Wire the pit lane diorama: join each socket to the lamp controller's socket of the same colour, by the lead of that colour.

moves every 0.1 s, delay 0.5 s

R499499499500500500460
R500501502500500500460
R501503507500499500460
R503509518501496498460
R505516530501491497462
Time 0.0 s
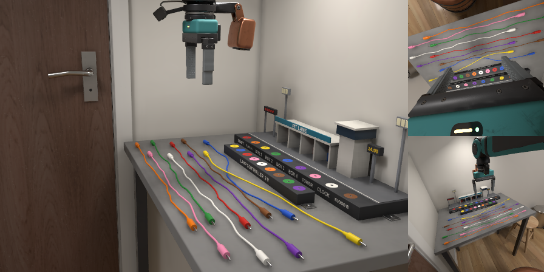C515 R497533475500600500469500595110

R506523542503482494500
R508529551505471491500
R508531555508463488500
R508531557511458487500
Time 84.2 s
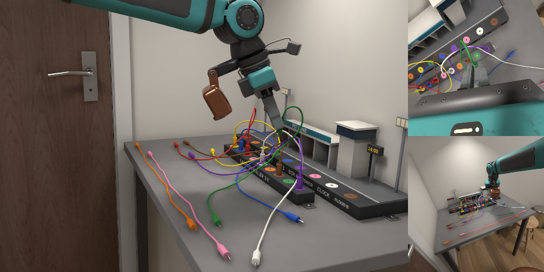C515 R540554457541591501502500400010

hold
hold
R501500500500500498500
R504503500500500496500
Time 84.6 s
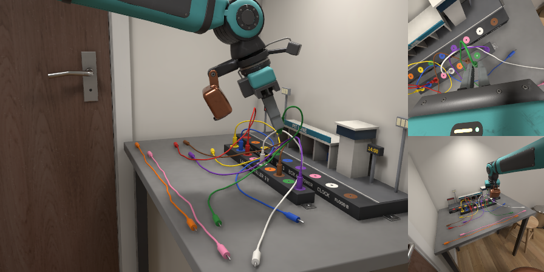C515 R540555457541591501502500400010

R509507500500500491500
R514513500500500487500
R515526500500500486500
R514539500501500487500
R509549500
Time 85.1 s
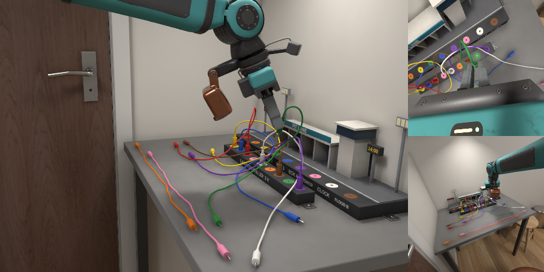C515 R540555457541591501502500400010

R504551500
R500544500
R499534500
R499525500
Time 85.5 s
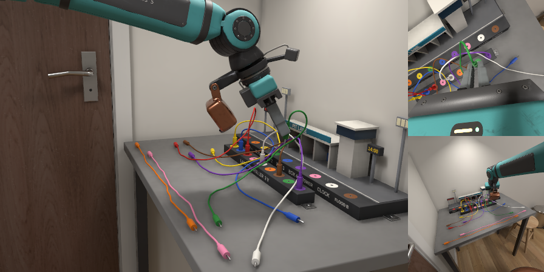C515 R544559457551586501502500400010

R499518500
R499515499
R499514499
R499513500
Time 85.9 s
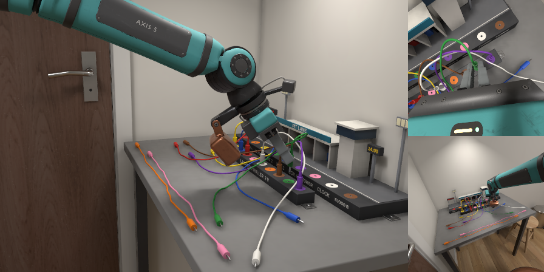C515 R546575457557582502502500400010

R499508499
R499503499499500502500
R499498499
R499497499
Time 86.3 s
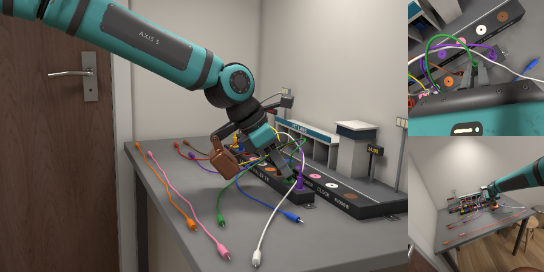C515 R546581457558581502502501400010

hold
hold
hold
hold
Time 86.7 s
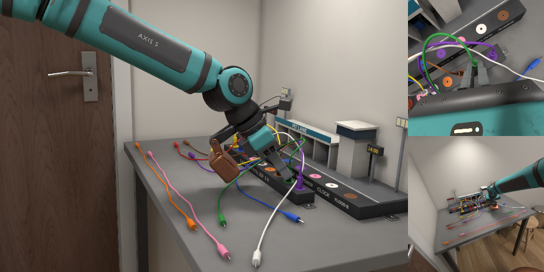C515 R546582457559581502503501400010

R499497499500500500510
hold
hold
hold
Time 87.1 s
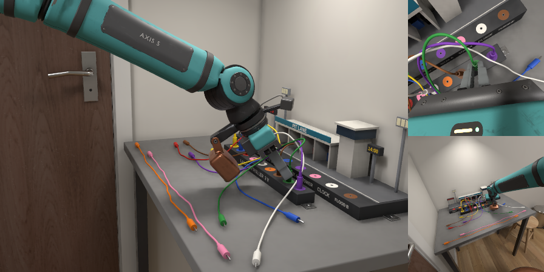C515 R546582457557582502503500400010

hold
hold
R497496500
R494491500
